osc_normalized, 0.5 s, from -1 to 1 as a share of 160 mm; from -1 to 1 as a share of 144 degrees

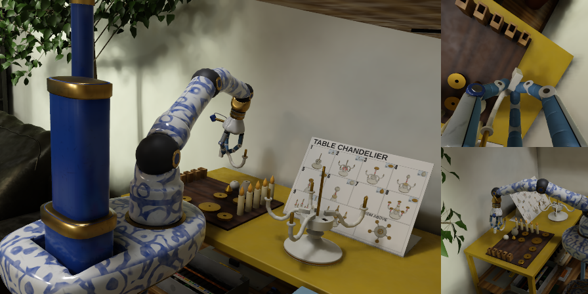R 654 250 154, 2 25 -97, 100 -2 1, 7, tips 0 -18 147, 7 6 143, -7 5 143. Base. Camera -631 -772 582, 75 62 -25, 65 -76 7

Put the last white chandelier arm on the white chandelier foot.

[0.032, -0.724, 0.125, -0.010, 0.005, -0.015, 1.00, 0.000, 0.000, 0.000, 0.006, -0.006, 0.006, -0.007, 0.000, 0.006, 0.000, 0.000, 0.000]
